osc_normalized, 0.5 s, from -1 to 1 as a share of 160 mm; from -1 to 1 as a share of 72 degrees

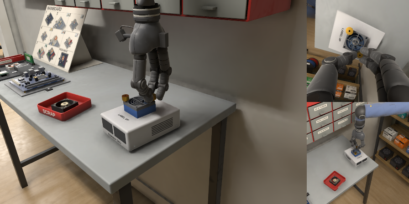R 650 -597 875, 1 0 -100, 99 -15 1, 5, tips 0 -13 176, 15 15 177, -15 15 178. Base. Camera 96 -845 1140, 83 36 -43, 38 -92 -5

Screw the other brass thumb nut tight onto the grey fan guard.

[0.003, 0.011, 0.000, 0.003, 0.000, -0.322, 1.00, 0.000, 0.000, 0.000, 0.000, 0.000, 0.000, 0.000, 0.000, 0.000, 0.000, 0.000, 0.000]
